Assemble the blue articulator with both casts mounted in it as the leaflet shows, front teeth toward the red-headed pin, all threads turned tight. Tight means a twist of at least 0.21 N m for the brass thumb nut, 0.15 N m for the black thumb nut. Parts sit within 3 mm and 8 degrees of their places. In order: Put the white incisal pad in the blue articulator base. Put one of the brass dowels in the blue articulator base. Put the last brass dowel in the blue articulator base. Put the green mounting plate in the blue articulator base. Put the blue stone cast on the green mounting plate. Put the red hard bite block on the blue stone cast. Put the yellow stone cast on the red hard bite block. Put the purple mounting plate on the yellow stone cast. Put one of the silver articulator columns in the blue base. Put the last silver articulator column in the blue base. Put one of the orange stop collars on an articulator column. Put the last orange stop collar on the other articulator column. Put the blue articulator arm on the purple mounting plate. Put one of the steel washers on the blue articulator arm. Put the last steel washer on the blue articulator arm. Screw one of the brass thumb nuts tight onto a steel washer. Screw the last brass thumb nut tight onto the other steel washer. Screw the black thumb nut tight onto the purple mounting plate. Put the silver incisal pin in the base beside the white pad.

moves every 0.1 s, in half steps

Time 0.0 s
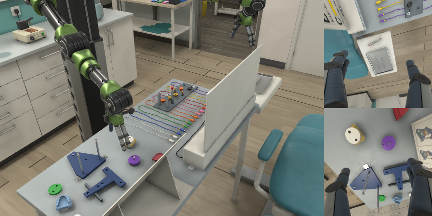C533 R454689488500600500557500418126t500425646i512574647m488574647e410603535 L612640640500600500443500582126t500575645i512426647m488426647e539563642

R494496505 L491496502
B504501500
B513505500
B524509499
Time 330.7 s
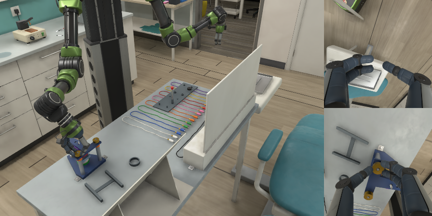C533 R416689466499600501405499531017t500481645i512514646m488515646e394638556 L595678725500600500532500595017t500518630i512483631m488484630e512651683

R497496503499634498500t500515494i500489496m500488496
R498496504499634498500t500517493i500488495m500486495
R500496503497628500500t500514495i500491497m500489496
R498498501500486500500t500505499i500497499m500496499
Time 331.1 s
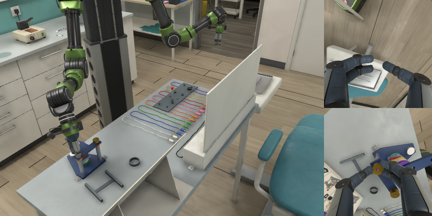C533 R415689465500600501454499589017t500480645i512512645m488516647e397644566 L595678725500600500532500595017t500518630i512483631m488484630e512651683

Rt500499500i500502500m500500499
Rt500498500i500504501m500502500
Rt500498499i500505500m500503499
Rt500497500i500505500m500504500
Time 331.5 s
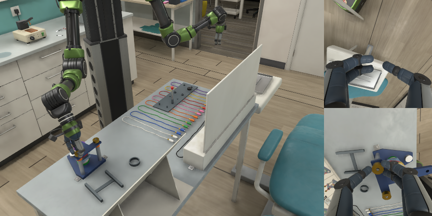C533 R415689466500600501429499570023t500477645i512516646m488518646e396643563 L595678725500600499532500595017t500518630i512483631m488484630e512651683

hold
Rt500499500
R500500503497498500500t500501500i500504500m500503500
R500502503497478500500t500501500
R500502503497438500500
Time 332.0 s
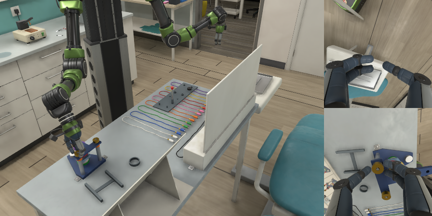C533 R416689466500600500426500567028t500476645i512521646m488522646e396643564 L595678725500600500532500595017t500518630i512483631m488484630e512651683

R498500501500400500500t500506501i500493501m500492501
R500498500500380500500t500505500i500498500m500498500
R500496500500394497500t500512496i500492498m500491498
R498498501500436497500t500522489i500485493m500485493
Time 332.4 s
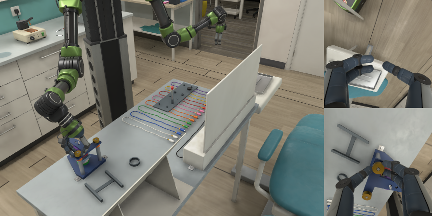C533 R416690466499600499400499509021t500480645i512519646m488518646e394637554 L595678725500600500532500595017t500518630i512483631m488484630e512650683

Rt500530482i500475488m500477488
Rt500528484m500479490
R496494501t500529485i500474489m500477490
hold
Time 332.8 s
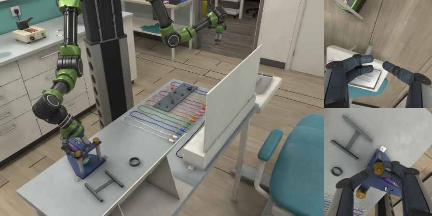C533 R416690466500600500400500497016t500483643i512516645m488515645e394635552 L595678725500600500532500595017t500518630i512483631m488484630e512651683

Ri500475489
R496494501500502500500
R497494503500508500500
R498496501500520500500
R497496503500530500500
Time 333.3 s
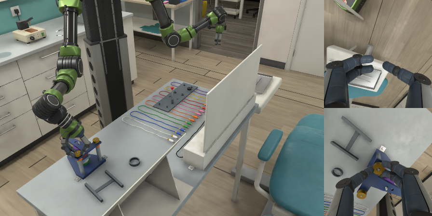C533 R416690466500600500400500502016t500483644i512516645m488515645e394636553 L595678725500600500532500595017t500518630i512483631m488484630e512651683

R497494503500536500500
R497496503500538500500
R497496503500540500500
R498498501500494500500
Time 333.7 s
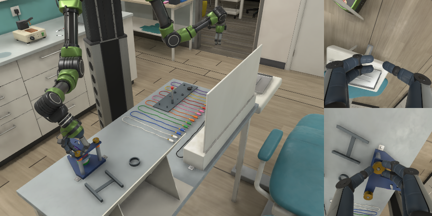C533 R416690466500600500403500523016t500482644i512517645m488515645e394638556 L595678725500600500532500595017t500518630i512483631m488484630e512651683

hold
hold
hold
hold
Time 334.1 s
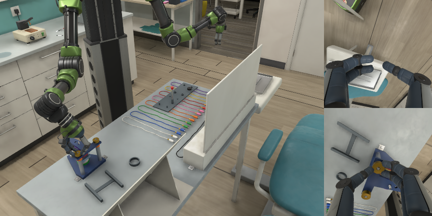C533 R416690466500600501401500514016t500483644i512517646m488513645e394637555 L595678725500600499532501595017t500518630i512483631m488484630e512650683

R497498500499506498500
R497498500499510498500
hold
hold
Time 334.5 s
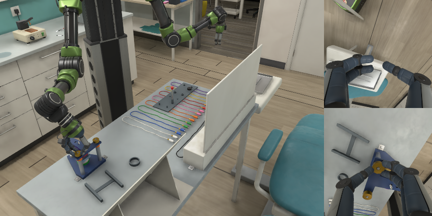C533 R416690466500600500402500518015t500483644i512517646m488513645e394638556 L595678725500600499532501595017t500518630i512483631m488484630e512651683

R497498497500502500500
hold
hold
R499498498499504498500
R499498498499506498500i500474487
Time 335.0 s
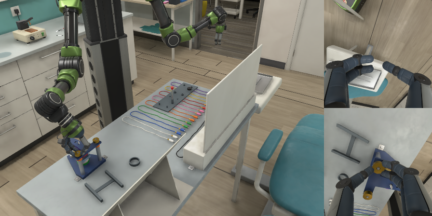C533 R416690466500600500402500519015t500483644i512517646m488513645e394638556 L595678726500600499532501595017t500518630i512483631m488484630e512651683

hold
R497498497500504500500
hold
hold
R497498497500504500500
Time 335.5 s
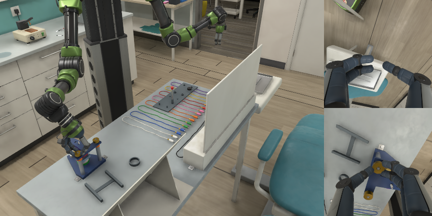C533 R416690466500600501402500521015t500483644i512517646m488513645e394638556 L595678726500600499532501595017t500518630i512483631m488484630e512651683

R497498497499506498500
hold
hold
hold
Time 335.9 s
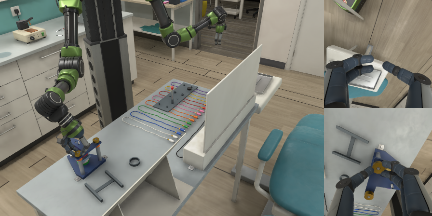C533 R416690466500600500403500523015t500483644i512517645m488513645e394638556 L595678726500600499532501595017t500518630i512483631m488484630e512651683

R497498497500506500500
R497498497500508500500
hold
hold
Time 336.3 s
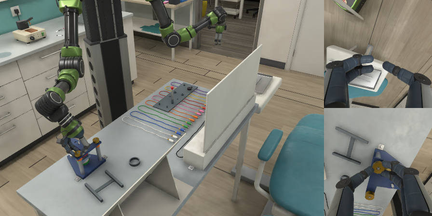C533 R416690466500600501403500525015t500483644i512517645m488513645e394638556 L595678726500600499532501595017t500518630i512483631m488484630e512651683

hold
R496498498497506500500
R496498498497508500500
hold
R497498497500504500500
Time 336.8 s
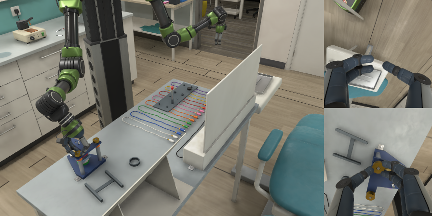C533 R416690467500600500404500527015t500483644i512517645m488512645e394639557 L595678726500600499532501595017t500518630i512483631m488484630e512651683

hold
Rt500529485i500473487m500482491
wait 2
R496498498499506498500
R496498498499508498500
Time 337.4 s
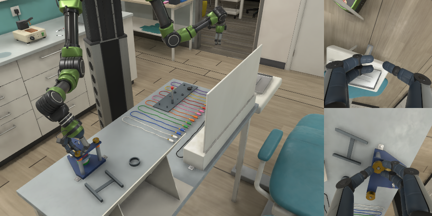C533 R416690467500600500404500528015t500483644i512517646m488512644e395639557 L595678726500600499532501595017t500518630i512483631m488484630e512651683

hold
hold
hold
R497500500500500500500
hold
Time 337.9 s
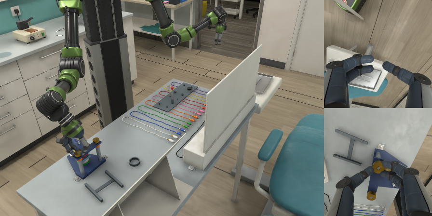C533 R416690467500600500404500530014t500483644i512517646m488511644e395639558 L595678726500600499532501595017t500518630i512483631m488484630e512651683

hold
hold
R498500501500500500500
hold
hold
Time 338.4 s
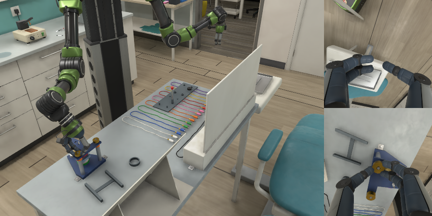C533 R416690467500600500404500528014t500483644i512517646m488511644e395639558 L595678725500600499532501595017t500518630i512483631m488484630e512651683

Rt500528485i500472486m500483492
R497498500t500521491i500480491m500488495
R496498498500506500500t500506498i500494498m500496499
R496498495500508500500t500499500i500501500m500501500
Rt500498500i500502500m500502500
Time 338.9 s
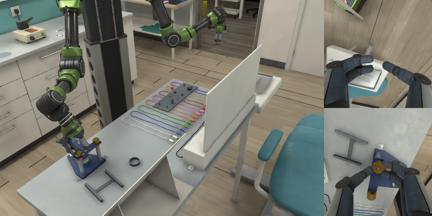C533 R416690467500600500405499531018t500481644i512519646m488513645e395639558 L595678726500600499532501595017t500518630i512483631m488484630e512651683

Rt500497500i500503500m500503500
Ri500503500
R496498498t500498500m500502500
hold
R497494500t500501500m500502500
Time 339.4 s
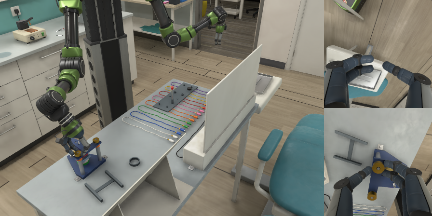C533 R416690466500600500405500532024t500478644i512522646m488516645e395639558 L595678725500600499532501595017t500518630i512483631m488484630e512651683

R498476501499498498500m500501499
R501458504t500499500i500501500m500505500
R509442516500496500500t500497500i500502500m500507500
R519440534t500496501m500507502
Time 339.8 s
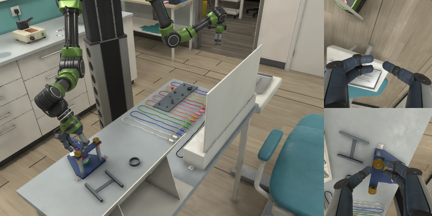C533 R417684467500600500405500530027t500477644i512523646m488520645e395639558 L595678725500600500532500595017t500518630i512483631m488484630e512651683

R537444558500494500500t500497501i500502501
R552456579502494499500t500498501
R568472600502492499500
R577484613502490499500
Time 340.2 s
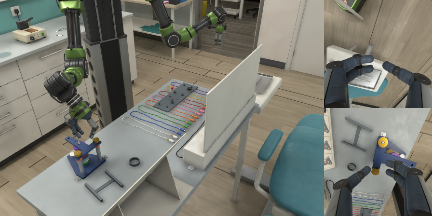C533 R424676477500600500404500528033t500475645i512525647m488525646e398644566 L595678725500600500532500595017t500518630i512483631m488484630e512651683

R584498621500490500500
R583504624501488502500
R583510624503488500500
R582510622502488499500
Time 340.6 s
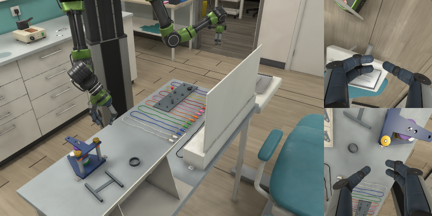C533 R441675501499600499402499520033t500474645i512525647m488525646e401651582 L595678726500600500532500595017t500518630i512483631m488484630e512651683

R582512622502488499500
R582512622502486499500
R583512624502486499500
R583510624502486499500
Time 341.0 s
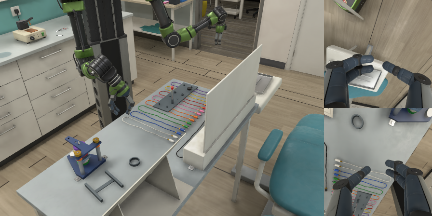C533 R455677521499600500401499513033t500474645i512525647m488525646e400654596 L595678726500600500532500595017t500518630i512483631m488484630e512651683

R582510622502486499500
R582510622502486499500
R582512622500486497500
R582512622500486497500
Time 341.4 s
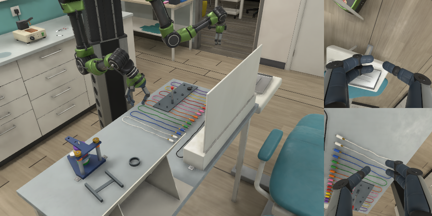C533 R473680546499600499400499503033t500474645i512525647m488525646e399655604 L595678726500600500532500595017t500518630i512483631m488484630e512651683

R582510622502486499500
R582510622502486499500
R584510621502486499500
R584510621502486499500
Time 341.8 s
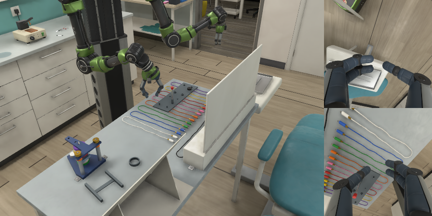C533 R489682568499600499400499494033t500474645i512525647m488525646e400655606 L595678726500600500532500595017t500518630i512483631m488484630e512651683

R584510621502486499500
R582510622500486497500
R582510622500486497500
R583510624502486499500
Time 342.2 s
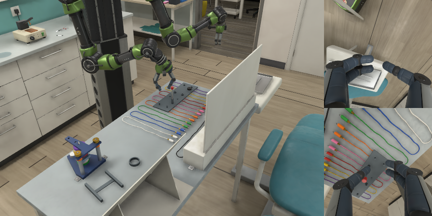C533 R504684590500600499401499485033t500474645i512525647m488525646e407654607 L595678725500600500532500595017t500518630i512483631m488484630e512651683

R585510622502486499500
R585512622502486499500
R584516621502488499500
R582520619502488499500
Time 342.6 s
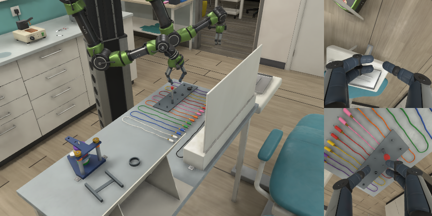C533 R520687612499600499403499477033t500474645i512525647m488525646e419652610 L595678726500600500532500595017t500518630i512483631m488484630e512651683

R581530618500490497500
R577540613500490497500
R568554600500490497500
R556566583502492499500
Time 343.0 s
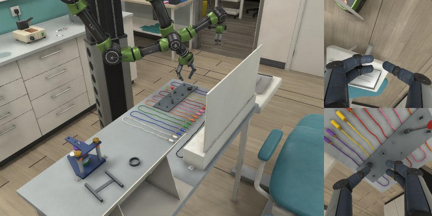C533 R535694633499600499404499471033t500474645i512525647m488525646e433646617 L595678726500600500532500595017t500518630i512483631m488484630e512651683

R541576560502494499500
R527578537502494499500
R512570516
R503556503
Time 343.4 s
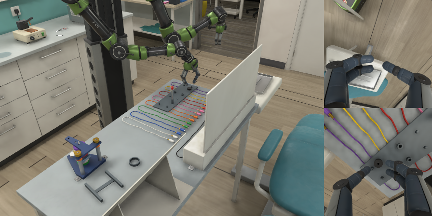C533 R541708642499600499406499467033t500474645i512525647m488525646e440642620 L595678726500600499532501595017t500518630i512483631m488484630e512651683

R497532500500500497500
hold
hold
hold
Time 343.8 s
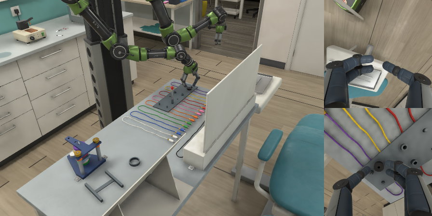C533 R541712642500600499406500467033t500474645i512525647m488525646e440642620 L595678726500600499532501595017t500518630i512483631m488484630e512651683

hold
R499500498
R499502498
hold
R497500500
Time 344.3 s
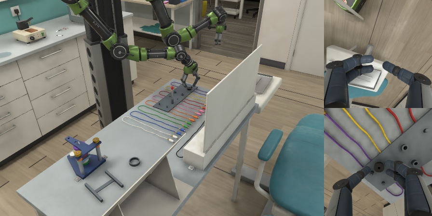C533 R541712641500600499406500467033t500474645i512525647m488525646e441642620 L595678726500600499532501595017t500518630i512483631m488484630e512651683

hold
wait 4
R497482500
R496468501
R493462504
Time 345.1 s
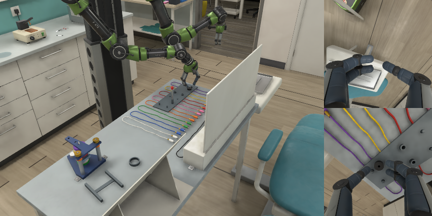C533 R541709641500600499406500467033t500474645i512525647m488525646e440642620 L595678726500600499532501595017t500518630i512483631m488484630e512651683

R491470505
R490488506501498502500
R492508507
R493524504
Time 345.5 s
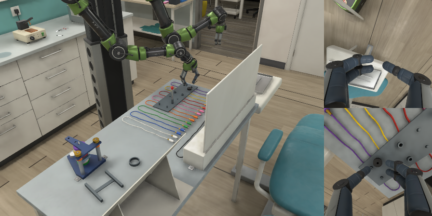C533 R540708642500600500406500466033t500474645i512525647m488525646e439643620 L595678726500600499532501595017t500518630i512483631m488484630e512651683

R494530502
R496522501
hold
R498502501
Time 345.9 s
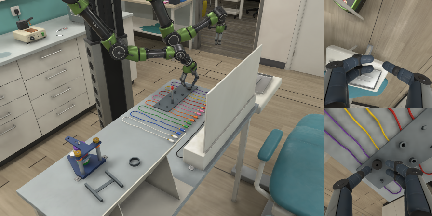C533 R540711643500600500406500466033t500474645i512525647m488525646e439642620 L595678726500600499532501595017t500518630i512483631m488484630e512651683

hold
hold
R497498500
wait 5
R498512501
R500524503
R500528503
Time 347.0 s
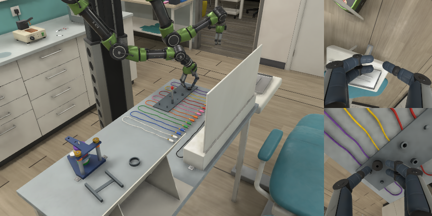C533 R540713643500600500406500466033t500474645i512525647m488525646e440642620 L595678726500600499532501595017t500518630i512483631m488484630e512651683

R498524501t500504500i500495500m500496500
R498516501t500505500i500494500m500495500
R497506500500502497500t500505500i500494500
Rt500505500i500494499m500495500
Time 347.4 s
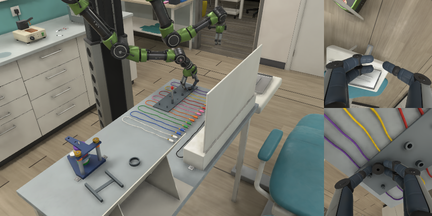C533 R540717643500600500406500466025t500479645i512520647m488521646e441641621 L595678726500600499532501595017t500518630i512483631m488484630e512651683

R497498500500500500500t500504500m500495500
Rt500503499m500498499
R498498501500500500500t500508497i500494498m500495498
Rt500512495i500491497m500491497
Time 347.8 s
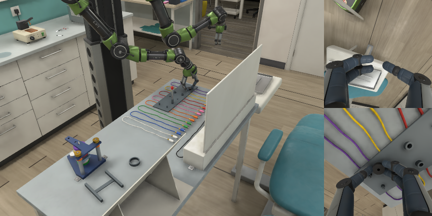C533 R540717643500600500406500466020t500481645i512517647m488519646e441641621 L595678726500600499532501595017t500518630i512483631m488484630e512651683

R497496500m500491497
R496478498t500511496i500490497m500490497
R493454495
R485426486
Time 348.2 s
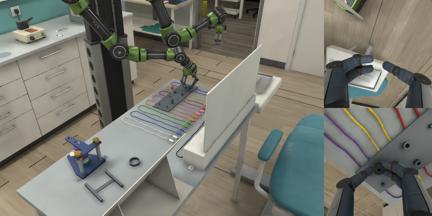C533 R540714643500600500406500466018t500482644i512517646m488518646e440642620 L595678726500600499532501595017t500518630i512483631m488484630e512651683

R474410473
R455404449500502500500
R440408428
R424420407
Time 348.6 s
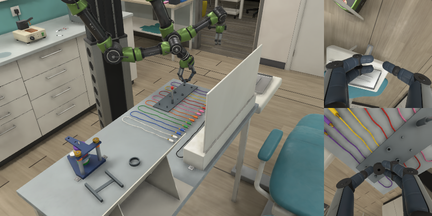C533 R534697635501600500406501467018t500482644i512516646m488518646e431647616 L595679726500600499532501595017t500518630i512483631m488484630e512651683

R414434395500502503500
R406448388500504503500
R403456385
R403466382498504501500
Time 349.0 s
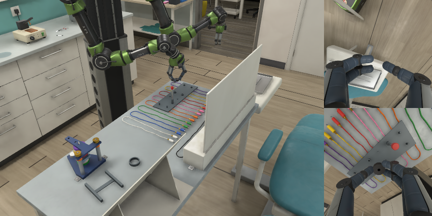C533 R518687615501600501405501469018t500482644i512516646m488518646e417652611 L595678725500600499532501595017t500518630i512483631m488484630e512651683

R402472381498504501500
R402478381498504501500
R401482379500504503500
R401484379500504503500
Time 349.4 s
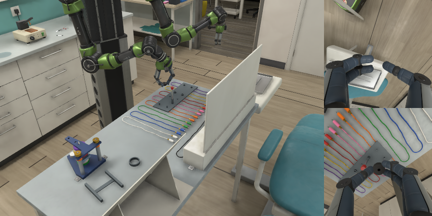C533 R501682594501600500404501471018t500482644i512516646m488518646e404655608 L595678726500600499532501595017t500518630i512483631m488484630e512651683

R401484379498504501500
R401484379498504501500
R401484379498504501500
R402484378498504501500
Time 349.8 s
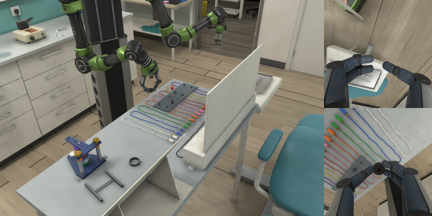C533 R483679572501600500404501474018t500482644i512516646m488518646e396656608 L595678726500600499532501595017t500518630i512483631m488484630e512651683

R402484378498504501500
R402484378498504501500
R401484379498504501500
R401482379500504500500
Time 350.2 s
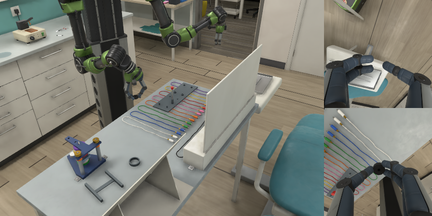C533 R466676550501600500403501476018t500482644i512516646m488518646e396655606 L595678726500600499532501595017t500518630i512483631m488484630e512651683

R400484378501504502500
R401484377498504501500
R400484378498504501500
R400482378494504500500
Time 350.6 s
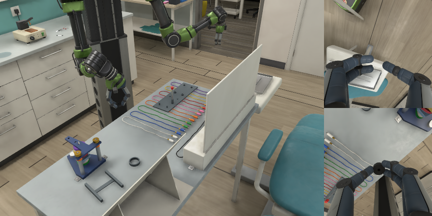C533 R448673529501600500402501478018t500482644i512516646m488518646e398654596 L595678725500600499532501595017t500518630i512483631m488484630e512650683

R401482379493504498500
R401484379492504499500
R401488379492504499500
R403494382492504499500
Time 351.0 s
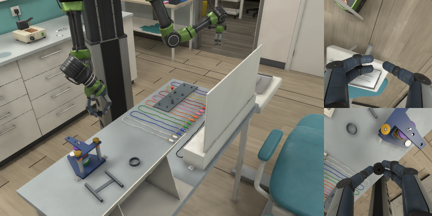C533 R430671507502600496402502481018t500482644i512516646m488518646e397651583 L595678726500600499532501595017t500518630i512483631m488484630e512650683

R407504390493502501500
R420516405501502504500
R436528423510502505500
R454542444511502504500
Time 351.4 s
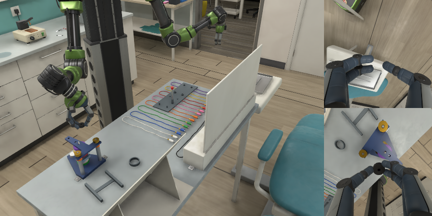C533 R416673489501600497402501482018t500482644i512516646m488518646e394646569 L595678725500600499532501595017t500518630i512483631m488484630e512650683

R467554462507502502500
R482558479
R491552492
R497534500
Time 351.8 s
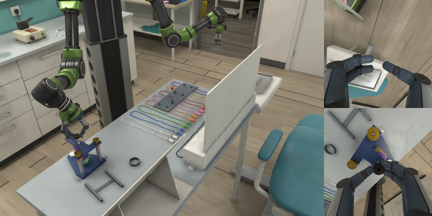C533 R412683483500600500401501483018t500482644i512516646m488518646e392644565 L595678725500600500532500595017t500518630i512483631m488484630e512651683

hold
hold
hold
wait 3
R498500501
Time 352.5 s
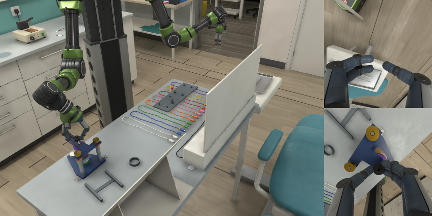C533 R412685484500600500401500483018t500482644i512516646m488518646e392644566 L595678725500600500532500595017t500518630i512483631m488484630e512651683

R500504503500500503500t500510497i500490496m500489496
R501506502500500506500
R501508502
R501506502
